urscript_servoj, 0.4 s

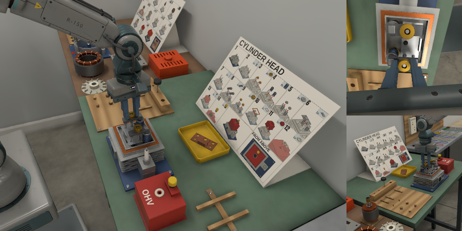R joints -8 7 -19 116 2 57 79, 450 -70 943, 0 -1 -100, -100 2 0, 22. Torso joints 401. Base. Camera 188 -606 1454, 46 59 -66, 81 -58 5
servoj([-0.1407, 0.1199, -0.3391, 2.0305, 0.0408, 0.9954, 1.3772])
rq_move(205)
set_torso([0.401])
set_base([0.000, 0.000, 0.0000])

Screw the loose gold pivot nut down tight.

servoj([-0.1412, 0.1196, -0.3402, 2.0312, 0.0414, 0.9941, 1.4148])
rq_move(234)
set_base([0.000, 0.000, 0.0003])
